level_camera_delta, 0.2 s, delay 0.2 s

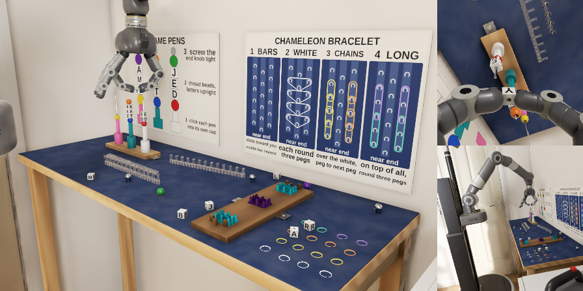R -235 146 1128, -5 100 -2, -93 -6 -37, 10, tips 0 -19 157, 30 100 174, 0 14 160, -30 101 173. Base. Camera 336, 0 26 97, 100 0 0

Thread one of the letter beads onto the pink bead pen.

R431507578501459500490t500502499i500500500m500496498r500500500 B500500500
